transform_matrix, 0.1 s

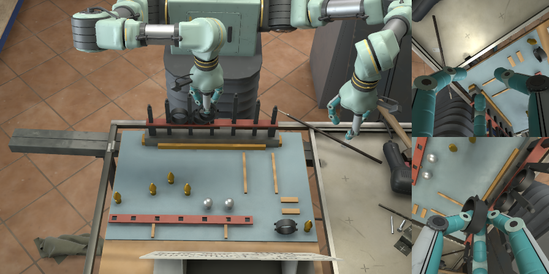R 399 -8 259, 2 1 -100, -100 -4 -2, 1, tips 0 -13 146, 7 3 147, -5 2 146. L 468 360 274, 0 -1 -100, 100 -4 0, 46, tips 0 31 147, 27 -16 147, -26 -16 146. Base. Camera 1276 20 1186, -64 -2 -77, -4 100 0
right matrix: 0.043 -0.999 0.016 0.399 -0.999 -0.043 0.014 -0.008 -0.013 -0.016 -1.000 0.259; gripper: 0.001; thumb: 0.000 -0.013 0.146; index: 0.007 0.003 0.147; middle: -0.005 0.002 0.146
left matrix: 0.044 0.999 0.000 0.468 0.999 -0.044 -0.006 0.360 -0.006 0.000 -1.000 0.274; gripper: 0.046; thumb: 0.000 0.031 0.147; index: 0.027 -0.016 0.147; middle: -0.026 -0.016 0.146
base: 0.000 0.000 0.000

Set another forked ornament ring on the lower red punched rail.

right matrix: 0.052 -0.999 0.014 0.356 -0.998 -0.051 0.025 0.019 -0.024 -0.016 -1.000 0.302; gripper: 0.000; thumb: 0.000 -0.012 0.145; index: 0.003 0.002 0.144; middle: 0.000 0.000 0.144
left matrix: 0.044 0.999 0.000 0.468 0.999 -0.044 -0.005 0.360 -0.005 0.000 -1.000 0.274; index: 0.026 -0.016 0.146
